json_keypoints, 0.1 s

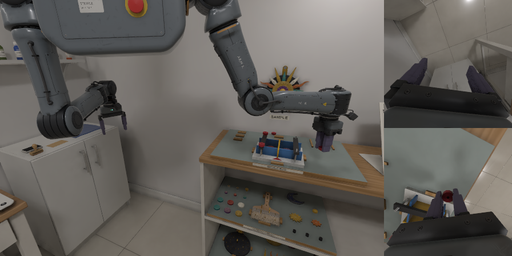R 96 -719 102, 0 -1 -100, -100 -4 0, 25. L 359 200 148, 0 0 -100, -50 87 0, 94. Base. Camera -567 -134 456, 94 -6 -33, -8 -100 -4
{"right": {"points": [95.6, -717.6, 222.3, 118.3, -718.1, 102.2, 72.9, -719.7, 102.3]}, "left": {"points": [359.4, 200.1, 267.9, 330.6, 249.4, 148.0, 387.4, 150.6, 147.9]}, "base": [0.0, 0.0, 0.000]}

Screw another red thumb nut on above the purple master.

{"right": {"points": [142.4, -711.1, 231.3, 151.6, -707.2, 111.3, 132.9, -714.4, 111.3]}, "left": {"points": [359.7, 200.4, 268.1, 330.9, 249.7, 148.2, 387.7, 150.9, 148.1]}}
